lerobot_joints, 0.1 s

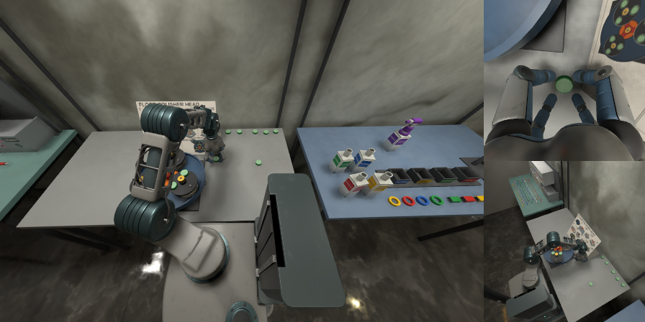R joints 27 79 44 88 0 48 23, 90 -503 27, 1 0 -100, -62 -78 -1, 50, tips 0 -35 158, 35 0 158, 0 35 158, -35 0 157. Torso joints 579. Base. Head -90 52. Camera -60 88 744, 0 -62 -79, -100 0 0
{"j1.pos": 26.8, "j2.pos": 78.9, "j3.pos": 44.2, "j4.pos": 87.7, "j5.pos": -0.4, "j6.pos": 48.4, "j7.pos": 23.1, "grip.pos": 31, "thumb_x.pos": 0.0, "thumb_y.pos": -34.6, "thumb_z.pos": 157.8, "index_x.pos": 34.6, "index_y.pos": 0.0, "index_z.pos": 157.7, "middle_x.pos": 0.0, "middle_y.pos": 34.6, "middle_z.pos": 157.9, "ring_x.pos": -34.7, "ring_y.pos": 0.0, "ring_z.pos": 157.4, "t1.pos": 578.7, "forward.pos": 0.0, "left.pos": 0.0, "turn_left.pos": 0.0, "pan.pos": -89.9, "tilt.pos": 51.9}

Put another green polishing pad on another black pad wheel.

{"j1.pos": 26.6, "j2.pos": 79.0, "j3.pos": 45.2, "j4.pos": 88.1, "j5.pos": -0.4, "j6.pos": 47.0, "j7.pos": 23.1, "grip.pos": 31, "thumb_x.pos": 0.0, "thumb_y.pos": -34.1, "thumb_z.pos": 157.7, "index_x.pos": 34.7, "index_y.pos": 0.0, "index_z.pos": 157.7, "middle_x.pos": 0.0, "middle_y.pos": 34.7, "middle_z.pos": 157.8, "ring_x.pos": -34.8, "ring_y.pos": 0.0, "ring_z.pos": 157.4, "t1.pos": 578.8, "forward.pos": 0.0, "left.pos": 0.0, "turn_left.pos": 0.0, "pan.pos": -89.8, "tilt.pos": 51.9}
